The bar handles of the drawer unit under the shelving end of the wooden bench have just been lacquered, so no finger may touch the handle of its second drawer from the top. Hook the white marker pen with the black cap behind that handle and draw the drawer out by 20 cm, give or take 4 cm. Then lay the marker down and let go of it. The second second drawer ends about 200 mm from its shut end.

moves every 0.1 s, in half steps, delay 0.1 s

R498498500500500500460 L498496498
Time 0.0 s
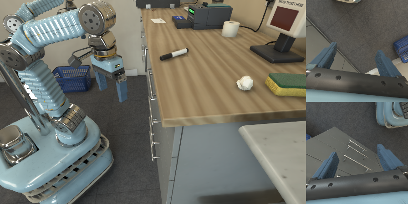C538 R468580362500600500423500564094e395548379 L382580524500600500423500564094e321553483

R504490504502502496460
R513478509503504490462
R528462521506508480500 L498498500
R541446532511510473500
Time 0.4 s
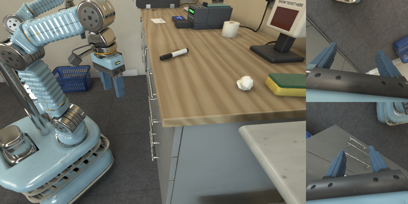C538 R471576365507600502425504566046e395548379 L382580523500600500423500564094e322553483

R551436539513512469500
R554434541515512469500
R558434546519510470500
R562436548521510472500
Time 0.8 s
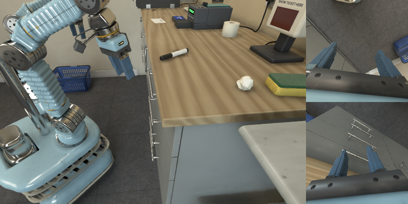C538 R482563373528595511433512573046e398548379 L382580524500600500423500564094e321553483

R568442551525508472500
R574448551527506474500e539502496
R577454552530504477500e547502494
R581462552532502481500
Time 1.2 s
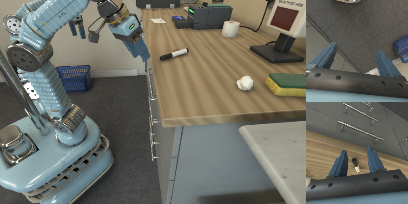C538 R497553384544586525438509578046e407549377 L382580524500600500423500564094e321553483

R574470545530502485500
R559478536525500490500
R536486520517500494500
R515492507
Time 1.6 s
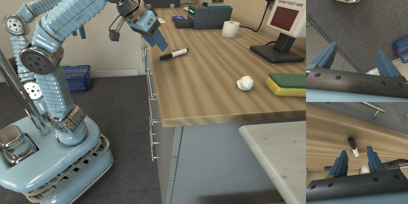C538 R510549391550577539439500579046e416550374 L382580523500600500423500564094e321553483

hold
hold
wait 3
R496494500
hold
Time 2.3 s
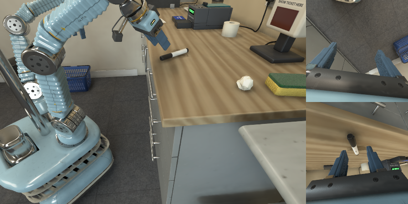C538 R510548392551576539439500579046e416550374 L382580523500600500423500564094e321553483

hold
hold
R506512499
R516528498
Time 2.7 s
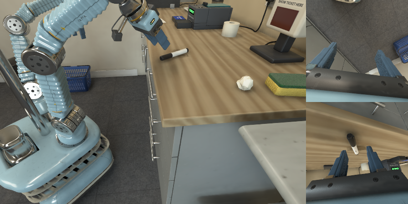C538 R510549392551576539439500579046e416550374 L382580523500600500423500564094e322553483

R520538498
R518540500500502500500
R510532499
R502522498
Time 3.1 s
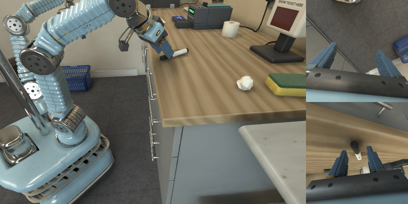C538 R514557392551577539440500580046e414550374 L382580524500600500423500564094e321553483

R498510498
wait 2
R498496500
hold
R498498500500500500460
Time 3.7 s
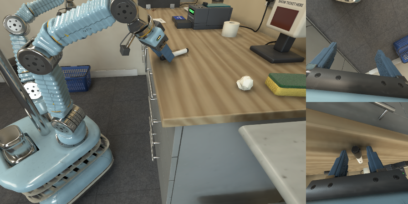C538 R514559391551577539440500580046e413550374 L382580523500600500423500564094e321553483

R498498500500500500460
R498498500500500500464
hold
hold
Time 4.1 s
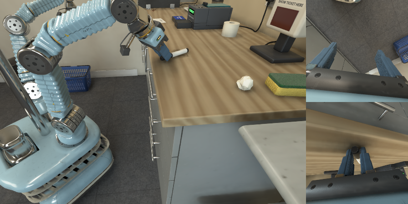C538 R514559392551577539440500580018e413550375 L382580523500600500423500564094e321553483

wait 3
Re501502486
Re500504478
hold
R496492498504502498500e498502482
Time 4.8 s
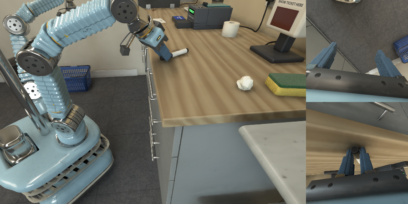C538 R514559392551577539440500580018e413550372 L382580523500600500423500564094e321553483

R492482497514510499500e488502483
R480470498526522500500
R458456494542538504500
R437448488552546505500
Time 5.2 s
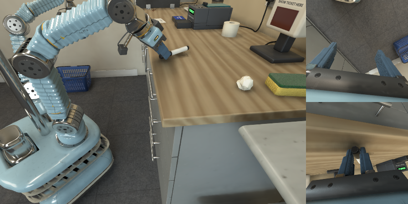C538 R512556391555572543449489585018e406550369 L382580523500600500423500564094e321553483

R421450483558548507500
R411460482559546510500
R408470479559544514500
R410480479559544516500
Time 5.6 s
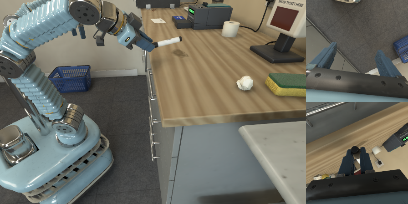C538 R496547388568556548480451585018e383551371 L382580523500600500423500564094e322553483

R416490480561542518500
R421498481560540520500
R431506481562538522500e428524543
R443516485562534524500
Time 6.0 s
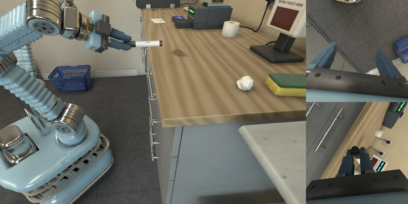C538 R479546384576544548511419557018e365556379 L382580524500600500423500564094e322553483

R453524488564532524500e442528523
R463532488564532524500e442534497
R475538492564530524500e449534487
R487546493566528526500e459528490
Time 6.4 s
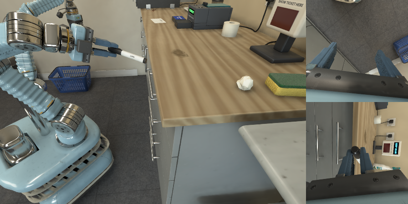C538 R470551382581535548534407510018e353563380 L382580524500600500423500564094e322553483

R496550496566524528500e473520493
R506556497565522530500e479516488
R514558497565520530500e491510493
R520562500565520530500
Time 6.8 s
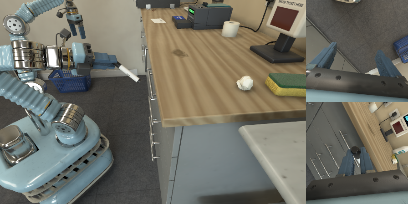C538 R470563381583528549549422462018e349566378 L382580524500600500423500564094e322553483

R526564500567518532500
R526560500561514530500
R524550500548510525500
R516534500533506517500
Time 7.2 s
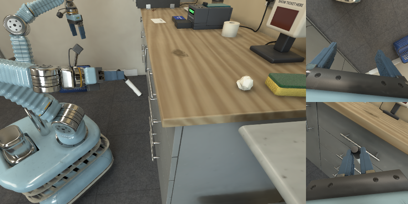C538 R475576382583523551556459428018e352565377 L382580524500600500423500564094e322553483

R508516499517502510500
hold
hold
hold
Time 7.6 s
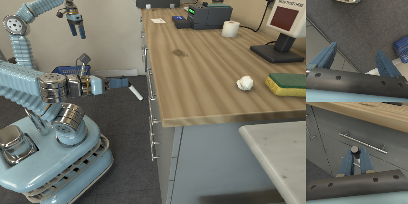C538 R477579382582523552557471423018e353564377 L382580524500600500423500564094e322553483

R500504500 L500504498
R500520500e498518502 L500520498e498518500
R498536500e498536502 L498538500e498536500
R498548500e498548502 L498548500e498546500
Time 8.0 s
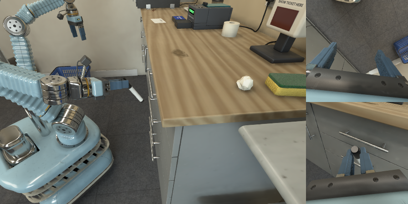C538 R477583382582523552557471423018e353567377 L382585524500600500423500564094e321556483

R500548498e498546500 L500546498e498546500
R500542498e500546500 L500540498e500544500
R500528498e500542504 L500528500e506542501
hold
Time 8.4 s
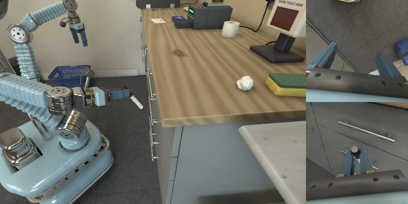C538 R477592382582523552557471423018e353577377 L382593523500600500423500564094e321566482

hold
hold
hold
hold
Re496504496
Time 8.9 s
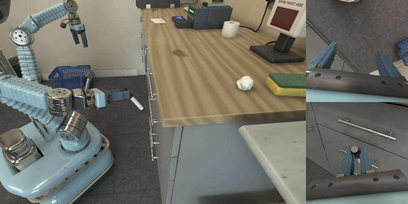C538 R477593382582523552557471423018e353577377 L382594524500600500423500564094e322566483

Re490512475
Re484522452
Re483524444
R500498498500502500500e487524447
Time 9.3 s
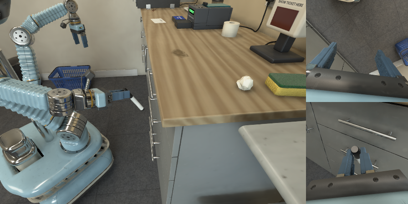C538 R477593382582523552557471423018e351581369 L382594524500600500423500564094e322567483

R512496499500502502500e503512452
R530494501500502504500e525494468
R548496503497502506500
R558502505497502506500
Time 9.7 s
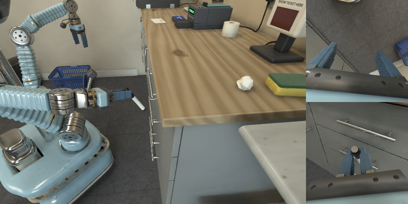C538 R481592382582525551557472423018e355580362 L382594524500600500423500564094e322567483

R560510506499500510500
R556520505501500514500
R548528503500500522500
R540530502497500528500
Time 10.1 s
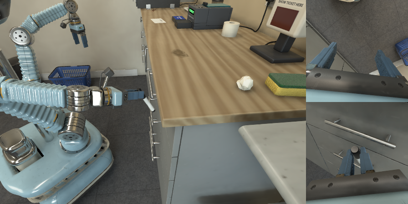C538 R493595383580532551559476423018e368573362 L382594524500600500423500564094e322567483

R534534501497500532500
R532540503497500532500
R528548503497500528500
R522554502498500524500
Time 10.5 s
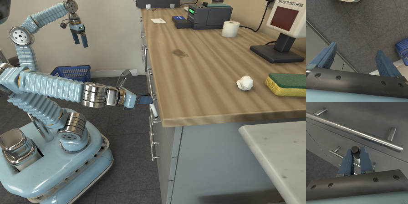C538 R500604384570550550563488423018e382566368 L382594524500600500423500564094e322567483

R514548499498500516500
R508536499499500510500
R498520498
R486506499
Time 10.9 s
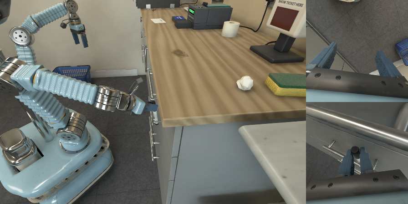C538 R503613384565558550564494423018e388565368 L382594524500600500423500564094e322567483

R476498498
R468498497500500502500
R458498498
R452498499
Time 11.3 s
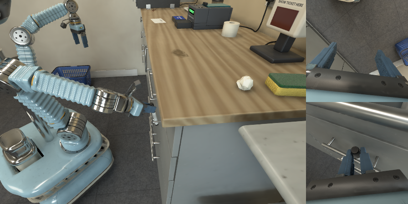C538 R500614383566557549563493423019e383566368 L382594523500600500423500564094e322567482

R440498498
R432498494
R422498493
R416498492
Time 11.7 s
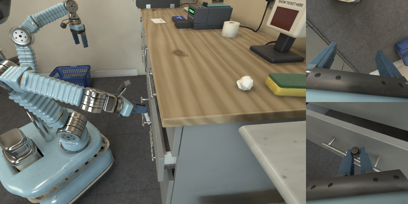C538 R488614382565558549564494423018e371569371 L382594524500600500423500564094e322567483

R410498492
R408498491
R410498492
R416498492e427544525
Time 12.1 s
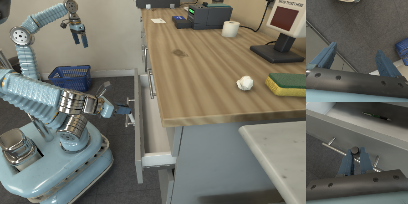C538 R470614381565558549564494423018e355576378 L382594524500600500423500564094e322567483

R424498493e434546518
R434498494e443546509
R450498495e457536506
R464496497
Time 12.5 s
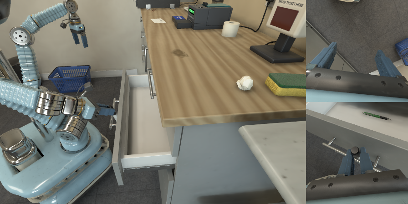C538 R455614380565558549564494423018e343585381 L382594524500600500423500564094e322567483

R480490498
R488480497
R494460497e499502494
R494442497e501500490
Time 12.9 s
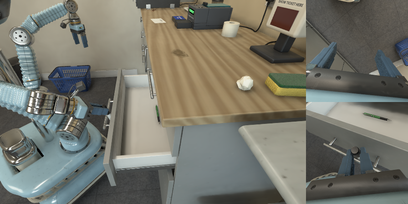C538 R451611379564558549564494423018e341587381 L382594524500600500423500564094e322567483

R494428499
R494422497
R494426499
R496438500
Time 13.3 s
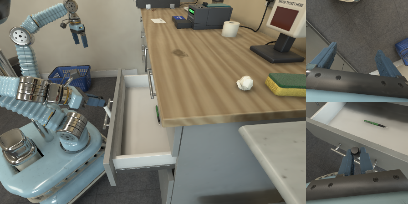C538 R450597379564559549564494423018e343585382 L382594524500600500423500564094e322567483

R498462500
hold
hold
hold
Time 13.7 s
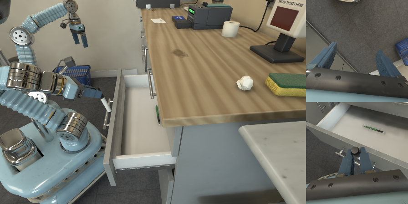C538 R450591379564558550564495423018e344584382 L382594524500600500423500564094e322567483

hold
hold
R500498498
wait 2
R500498498
R500492498e498492498 L498490498e498492500
R500476498e498478498 L500474498e498476500
R500458500e500462500 L500456498e500462500
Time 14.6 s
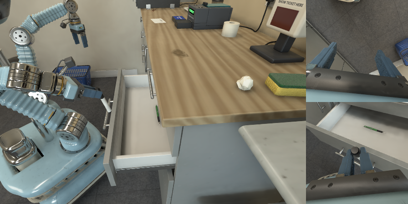C538 R450590379564558550564495423018e344582381 L382592523500600500423500564094e322565483

R500448500e502454500 L500446500e502456500
R500446498e502454500 L500444500e504456500
R500448498e502454500 L500448500e502456500
R500460498e498458500 L500462498e496456500
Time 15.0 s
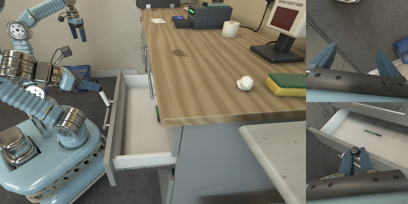C538 R450580379564558549564494423018e345572381 L382582524500600500423500564094e322556483

R500478500e496472500 L500480498e492468497
hold
hold
L498496500
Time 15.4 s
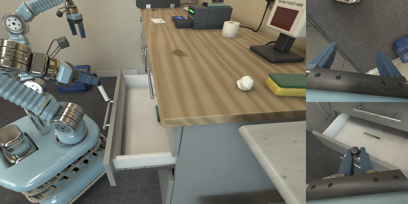C538 R450576379564558550564495423018e344569381 L382579523500600500423500564094e322551482

hold
hold
R508488497484498495500e505496494
R520474496467494489500e511492489
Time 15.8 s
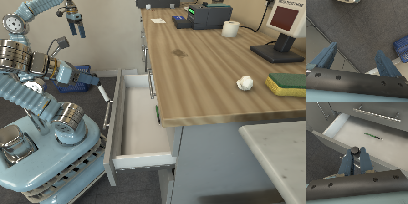C538 R450575379565559548564491424018e344569381 L382579524500600500423500564094e322552483

R532456497447488485500
R543444496433482484500
R549436497425478485500
R551436495425476487500
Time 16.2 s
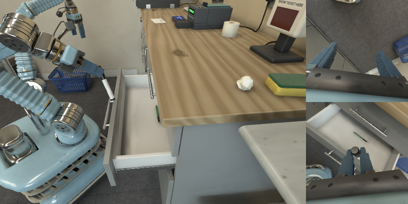C538 R458565378567569527570454444018e352563381 L382579524500600500423500564094e322552482

R551436495425474489500
R555436497424470493500
R558440497426468497500
R564444498428466501500
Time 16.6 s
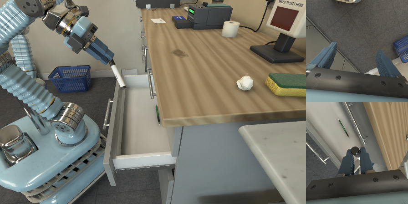C538 R470553378567574502574433491018e365555382 L382579524500600500423500564094e321552482

R570446499427464505500
R576452499429462509500
R584460502433458512500
R592470503434456514500
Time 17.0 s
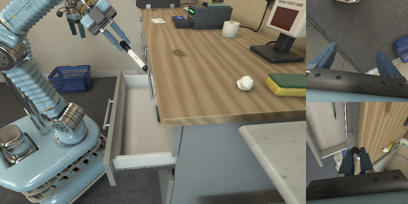C538 R485543378565574482573447543018e385548381 L382579524500600500423500564094e321552482

R600482505438452516500
R608492508442446519500
R612508509450440519500
R608522510458436520500
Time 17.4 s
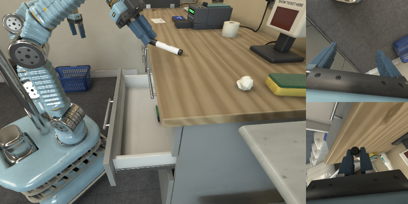C538 R507542380563574476553482583018e409548378 L382579524500600500423500564094e321552482

R587538512468436515500
R563548512481440510500
R535552507491462505500
R518556504
